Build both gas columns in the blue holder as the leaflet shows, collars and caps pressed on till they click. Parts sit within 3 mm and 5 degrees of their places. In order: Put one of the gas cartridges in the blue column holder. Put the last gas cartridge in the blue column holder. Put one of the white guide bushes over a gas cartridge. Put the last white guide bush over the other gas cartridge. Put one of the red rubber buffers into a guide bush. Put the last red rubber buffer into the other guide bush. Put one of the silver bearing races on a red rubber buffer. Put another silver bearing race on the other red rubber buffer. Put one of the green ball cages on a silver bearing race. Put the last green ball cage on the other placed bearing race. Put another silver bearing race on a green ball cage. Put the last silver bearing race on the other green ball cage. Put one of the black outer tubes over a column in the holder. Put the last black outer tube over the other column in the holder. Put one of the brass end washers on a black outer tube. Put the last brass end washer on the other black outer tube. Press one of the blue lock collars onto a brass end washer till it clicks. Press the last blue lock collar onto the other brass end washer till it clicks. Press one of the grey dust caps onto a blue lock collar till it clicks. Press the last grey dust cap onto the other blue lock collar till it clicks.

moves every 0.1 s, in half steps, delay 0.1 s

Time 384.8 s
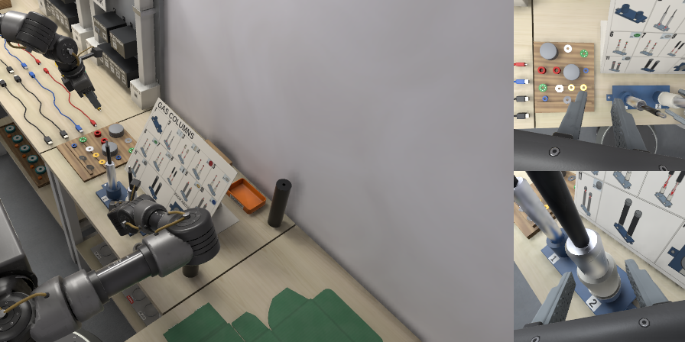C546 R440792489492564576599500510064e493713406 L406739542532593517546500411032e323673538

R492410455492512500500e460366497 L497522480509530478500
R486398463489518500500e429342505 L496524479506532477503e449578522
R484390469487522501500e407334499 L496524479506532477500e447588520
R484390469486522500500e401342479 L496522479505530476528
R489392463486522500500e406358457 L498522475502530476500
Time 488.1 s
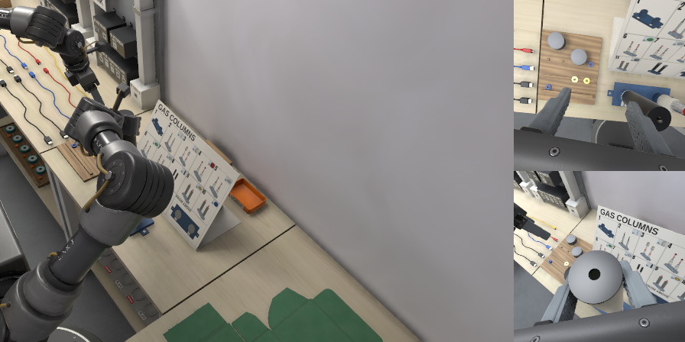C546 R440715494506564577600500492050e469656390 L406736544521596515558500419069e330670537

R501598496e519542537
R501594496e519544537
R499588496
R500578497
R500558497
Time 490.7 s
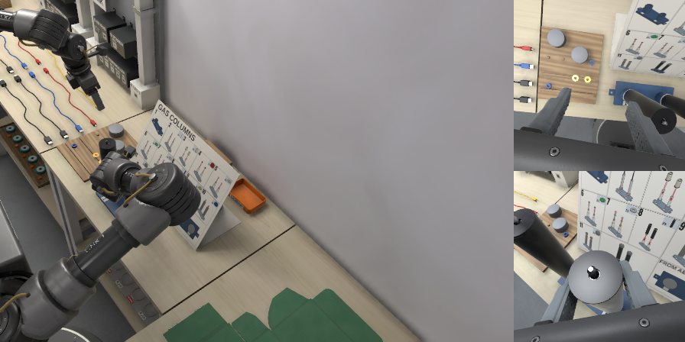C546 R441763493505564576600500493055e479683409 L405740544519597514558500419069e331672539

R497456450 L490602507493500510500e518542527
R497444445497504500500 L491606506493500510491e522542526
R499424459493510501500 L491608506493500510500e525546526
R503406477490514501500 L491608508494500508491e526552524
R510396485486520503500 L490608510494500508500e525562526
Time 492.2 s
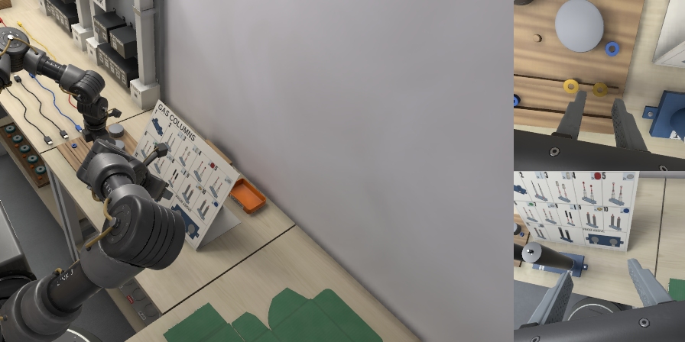C546 R467730450523584550588504453070e476654361 L401802549500600500559500419033e346706553

R576510415486520508500e520518425
R575508413486520508500e517520431
R575508413487520507500e512522432
R575508413487520507500e511524437
R573508415487520507500e509524444
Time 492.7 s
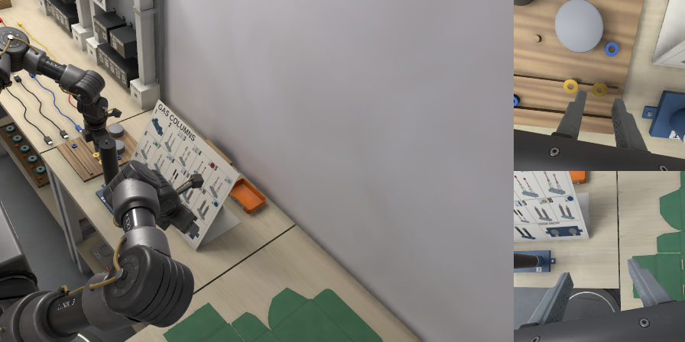C546 R487733427524590536578505438070e481660342 L401802549500600500559500419033e346706553

R575506416487520507500e506522449
R575508416487520507500e504520455
R573508415487520507500
R568506420489520505500
R555504436490516504500
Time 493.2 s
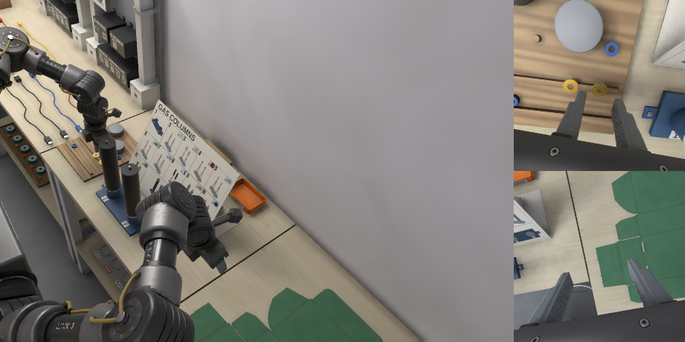C546 R506735405522595522566503425070e483666328 L401802549500600500559500419033e346706553

R542504454491512503500
R523502475
hold
hold
hold
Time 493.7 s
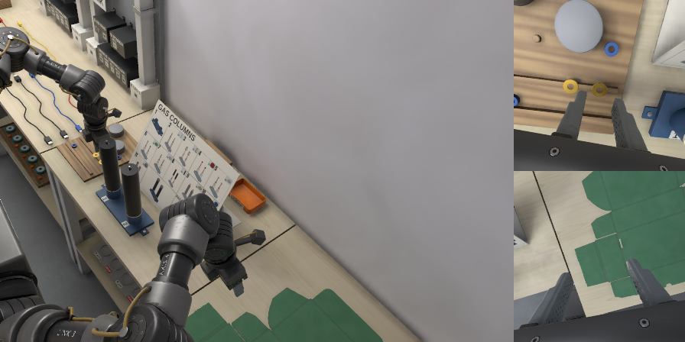C546 R515736394521597516559500419070e483669324 L401802549500600500559500419033e346706553

L500524500
L500546500e508536506
L500548500e504544507
L500536500e504536504
L499520499
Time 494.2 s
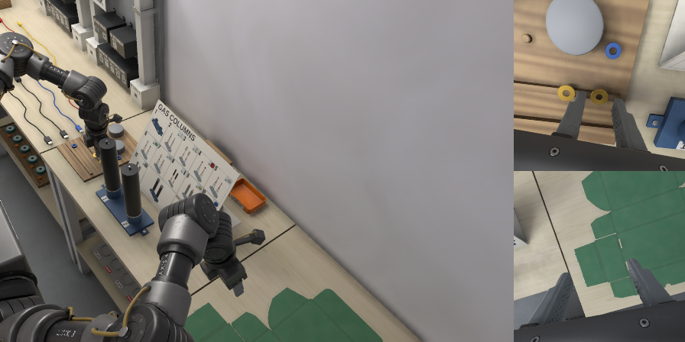C546 R515736394521597515559500419070e483669324 L401809549500600500559500419033e347711554

hold
L500502500
hold
L500502500500500500467
hold
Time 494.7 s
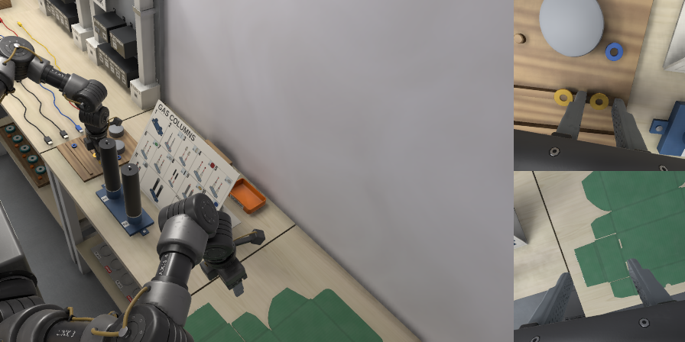C546 R515736394521597515559500419070e483669324 L401811549500600500559500419033e347714554

hold
hold
hold
hold
L503478500
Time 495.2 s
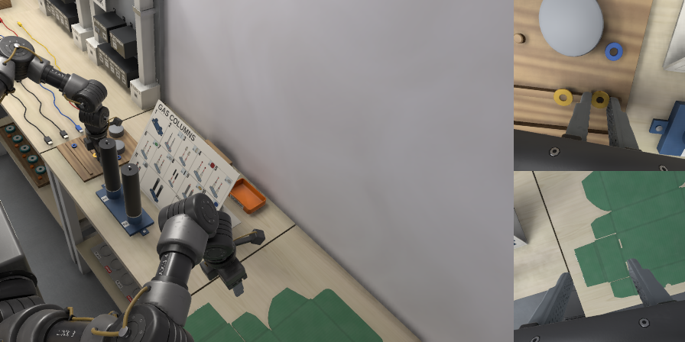C546 R514736394521597515559500419070e483669324 L401811549500600500559500419021e347714554

L509454497500502500500
L521426490
L533412482499504501500
L543400478499506501500
L546398478e534432478
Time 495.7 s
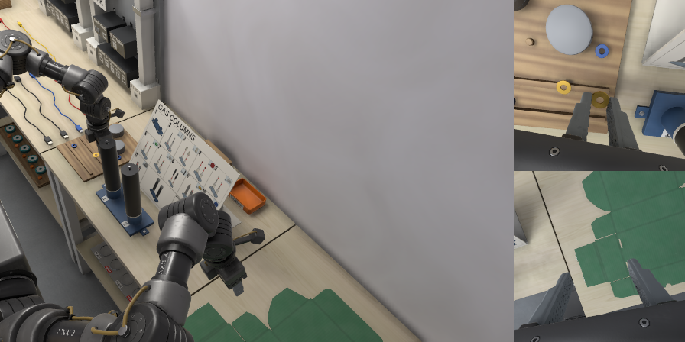C546 R514735394521597515559500419070e483669324 L405798547501600500558500418020e348707553

L543400478501504501500e534414469
L543400478501504501500e536416465
L541400477500506500500e533416460
L543402475e532424458
L544406468500506500500e533430454
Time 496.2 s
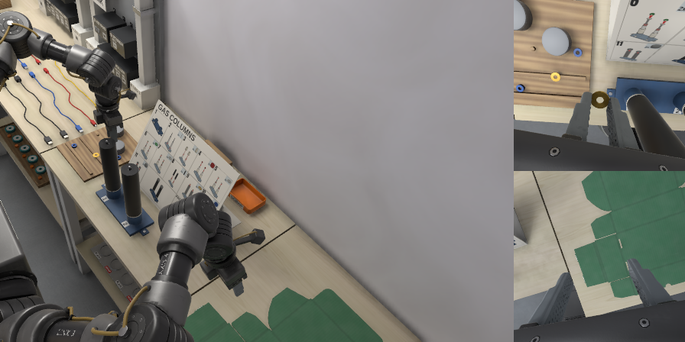C546 R514736394521597515559500419070e483669324 L416772541500600500554500416020e357686545

L546412455500506500500e538428447
L545420443500506500500e538434444
L546428430500506500500
L542446417500506500500
L541458410500506500500e539456445
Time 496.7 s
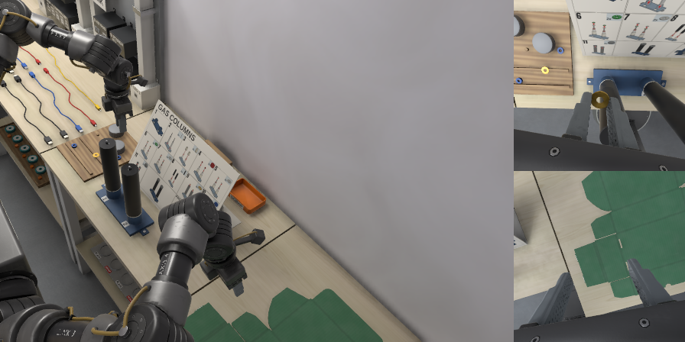C546 R514736394521597515559500419070e483669324 L428749528500600501549500413020e366669531

L537474403e539460445
L534484397499504499500e539474454
L531494397499506499500
L528498403
L522502420499504501500
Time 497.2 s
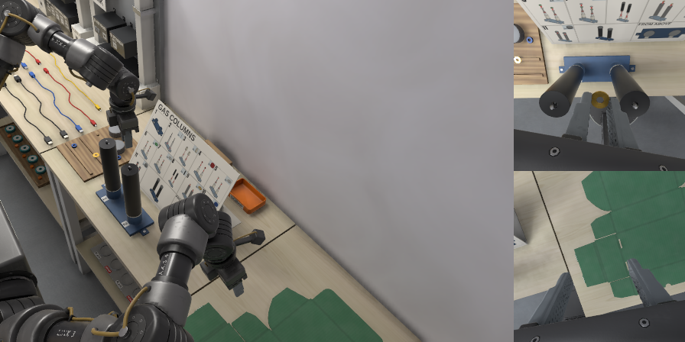C546 R515736394521597515559500419070e483669324 L437743502501600501545501411020e376661519

L516500442
L509500469
L502500490499500499500
hold
hold
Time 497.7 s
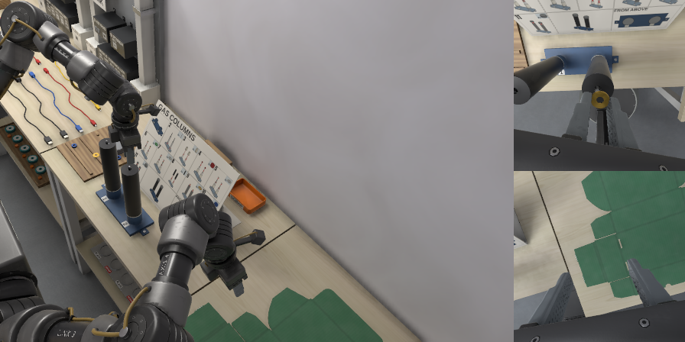C546 R515736394521597515559500419070e483669324 L441743489500600500544500410020e383661513

hold
hold
L497502497504500501500
L493506498507500502500
L494514500
